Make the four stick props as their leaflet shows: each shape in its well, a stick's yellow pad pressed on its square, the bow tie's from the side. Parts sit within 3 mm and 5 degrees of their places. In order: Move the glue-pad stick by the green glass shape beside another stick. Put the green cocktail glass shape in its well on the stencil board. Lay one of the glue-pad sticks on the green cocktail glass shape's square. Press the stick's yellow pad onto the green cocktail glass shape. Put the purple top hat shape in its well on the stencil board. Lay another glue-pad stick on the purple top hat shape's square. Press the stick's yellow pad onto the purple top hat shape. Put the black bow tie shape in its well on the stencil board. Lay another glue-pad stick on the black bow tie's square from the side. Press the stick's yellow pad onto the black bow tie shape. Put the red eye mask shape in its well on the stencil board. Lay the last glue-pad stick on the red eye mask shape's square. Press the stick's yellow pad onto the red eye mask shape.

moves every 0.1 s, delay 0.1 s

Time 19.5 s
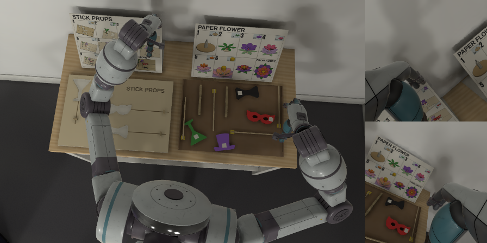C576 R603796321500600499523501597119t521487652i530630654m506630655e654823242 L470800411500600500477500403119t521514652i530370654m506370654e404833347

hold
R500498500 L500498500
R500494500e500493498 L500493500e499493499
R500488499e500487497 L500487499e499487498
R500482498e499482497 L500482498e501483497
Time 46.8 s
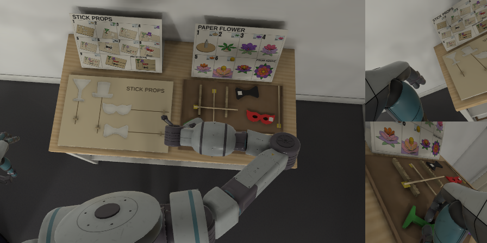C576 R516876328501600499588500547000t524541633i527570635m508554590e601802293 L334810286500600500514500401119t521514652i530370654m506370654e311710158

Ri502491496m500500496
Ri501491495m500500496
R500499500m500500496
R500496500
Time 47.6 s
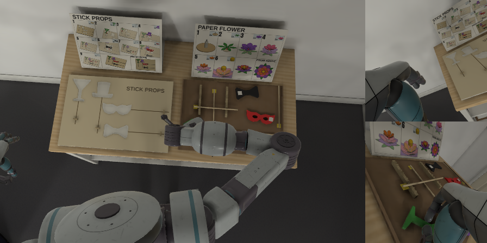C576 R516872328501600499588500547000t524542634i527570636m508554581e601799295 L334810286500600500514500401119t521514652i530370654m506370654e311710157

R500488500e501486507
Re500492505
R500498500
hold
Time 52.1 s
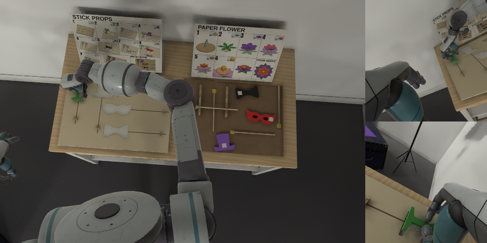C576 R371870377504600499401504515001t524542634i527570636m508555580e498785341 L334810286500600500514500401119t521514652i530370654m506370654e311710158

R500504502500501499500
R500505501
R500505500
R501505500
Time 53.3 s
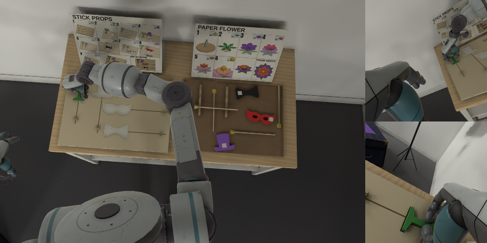C576 R372875378505600499401505516001t524541634i527570636m508555580e497788340 L334810286500600500514500401119t521514652i530370654m506370654e311710158

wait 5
Ri501492496m500501499
Rt501505498i501497498
Rt500499500i501500500m500499500
Ri500501500m500499501
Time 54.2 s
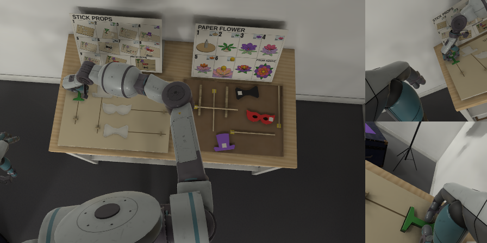C576 R372875378505600499401505516001t524541634i528570636m508556579e497788340 L334810286500600500514500401119t521514652i530370654m506370654e311710158

hold
Rt500498500i499503500m500500502
Rt500495500i499507500m500499507
Ri499507500m500499509
Rt500498500i499505500m500500509
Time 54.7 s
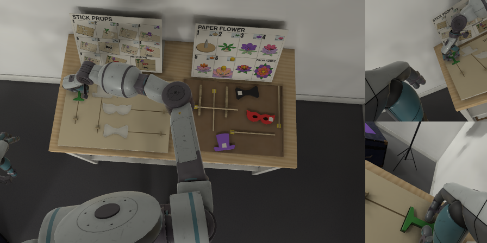C576 R372875378505600499401505516006t524538634i527575636m508554584e497788340 L334810286500600500514500401119t521514652i530370654m506370654e311710158

Rt500501500m500500506
hold
Rm500500502
hold
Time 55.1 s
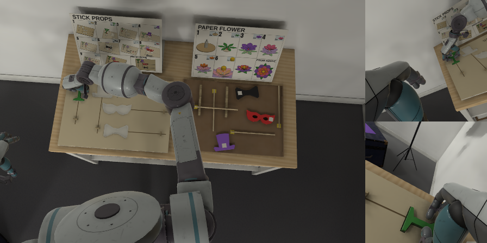C576 R372875378505600499401505516008t524538634i526579636m508554592e497788340 L334810286500600500514500401119t521514652i530370654m506370654e311710158

R501495500
R502488500500499500500t500501500i500499500
R506480500499498500500t500501499i500498499
R511474498499497500500t501503498i501496498m500500499
R523474497499494500500t500501500i500499500m500501500e526487505
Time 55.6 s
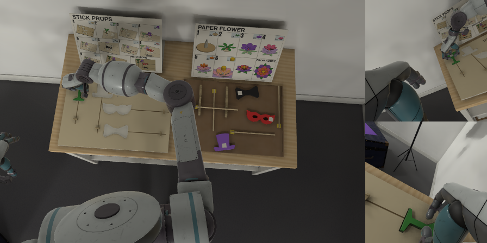C576 R373869378505600498401505514006t524539633i526577635m508554593e501784341 L334810286500600500514500401119t521514652i530370654m506370654e311710158

R538479496498489500500t500502500i500498500e537491504
R548487495497486500500t500504499i500496499m500500497e544501501
R553496494496485500500t500500501i500501500m500500501e545508498
R554501494496485500500t500499501i500502501e543508496
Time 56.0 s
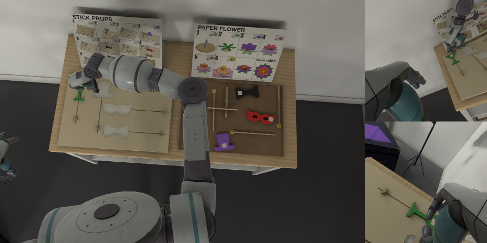C576 R390860375505600498400505498002t524542632i527574634m509554591e519783342 L334810286500600500514500401119t521514652i530370654m506370654e311710157

R554500494496485500500m500500502e541506495
R554500494496485499500t500499500e538506494
R554501494496485499500e535505493
R554502494496485499500e532503492
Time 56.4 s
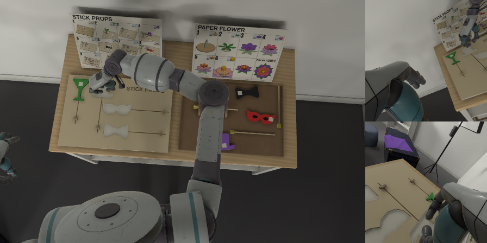C576 R413860372505600495403504475005t524540633i527576636m509554593e537785339 L334810286500600500514500401119t521514652i530370654m506370654e311710157

R554501494497485499500e530502492
R553501494497484498500e529501492
R553502494496484498500e527500492
R554501494496485498500e526498492
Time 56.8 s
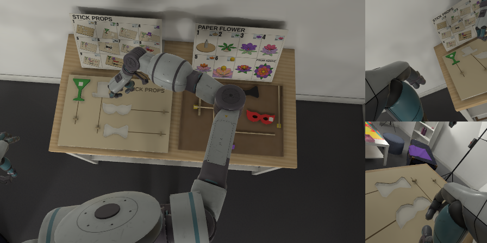C576 R437861369507599493411503454005t524540633i527576636m509554593e551786335 L334810286500600500514500401119t521514652i530370654m506370654e311710157

R554501494496485498500e525497491
R554501493497484498500e523497491
R553501493497484497500e522496492
R553501494497485497500e521495492
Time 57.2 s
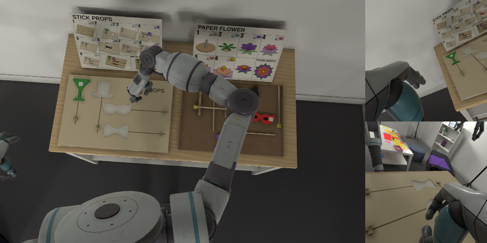C576 R460860366510599492424502435005t524540633i527576636m509554593e562784331 L334810286500600500514500401119t521514652i530370654m506370654e311710157

R553501494497485497500e521495491
R554500494497485497500e521493491
R554502493497485497500e521494490
R554501493497485497500e520493490
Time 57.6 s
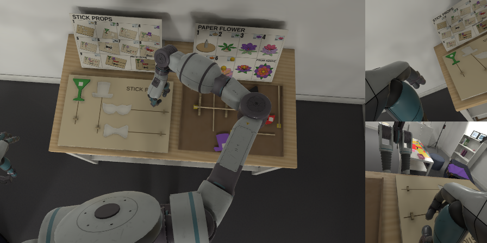C576 R483861363515598491441502419005t524540633i527576636m509554593e573782326 L334810286500600500514500401119t521514652i530370654m506370654e311710158

R553500493498484497500e520492490
R553501493498484496500e520493489
R554501493498485496500e520493488
R554500494498485496500e520492487
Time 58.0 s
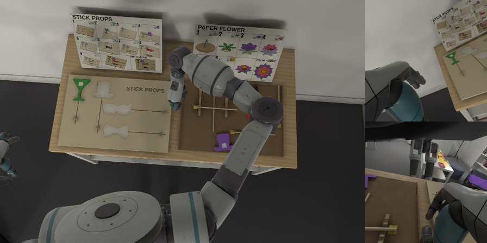C576 R506861360520598493461501408005t524540633i527576636m509554593e582778320 L334810286500600500514500401119t521514652i530370654m506370654e311710157

R554502493498485496500e520493486
R552503493498485496500e519494486
R549504493499486497500e519495485
R541509494499488497500e515497488
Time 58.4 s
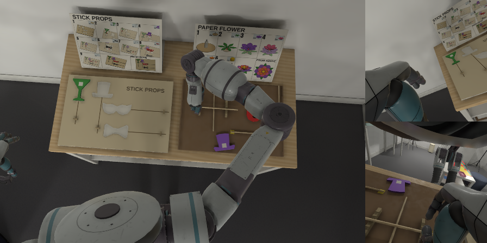C576 R532861357525597497484501401005t524540633i527576636m509554593e592776313 L334810286500600500514500401119t521514652i530370654m506370654e311710157

R531514496499491497500e509500492
R519515498500494498500
R509514499
R503510499500499499500
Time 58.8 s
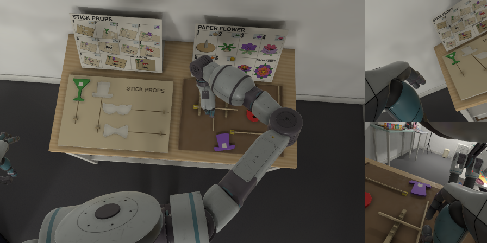C576 R541866356527596499494501400005t524540633i527576636m509554593e594776311 L334810286500600500514500401119t521514652i530370654m506370654e311710157

R501504500
hold
hold
R500503500
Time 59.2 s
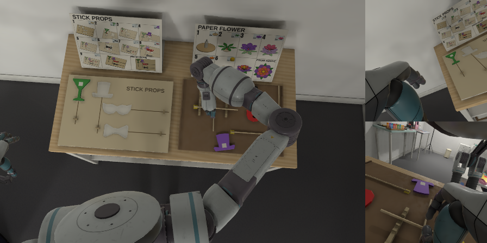C576 R541868356528596499494500400005t524540633i527576636m509554593e594777311 L334810286500600500514500401119t521514652i530370654m506370654e311710158

R500507500
R500509501
R499509501
R499508500
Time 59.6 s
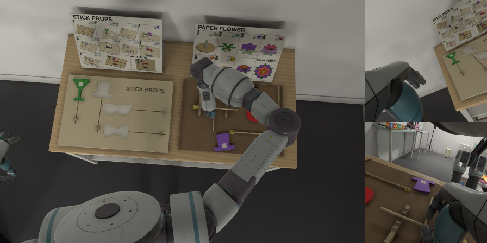C576 R541871356528596499494500400005t524540633i527576636m509554593e593778311 L334810286500600500514500401119t521514652i530370654m506370654e311710158

R500507500500500499500
R500504500
hold
hold
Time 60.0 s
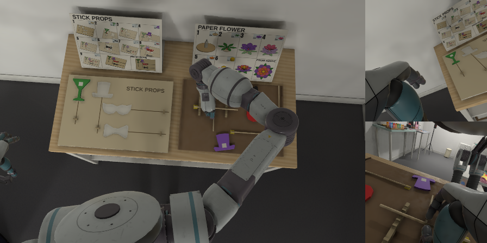C576 R541873356529596499494500400005t524540633i527576636m509554593e592779312 L334810286500600500514500401119t521514652i530370654m506370654e311710158

Rt500504500i500496500
Rt500505500i500495500
Rt500505500i501495500
Rt500503500i501495500
Rt500503500i501495500
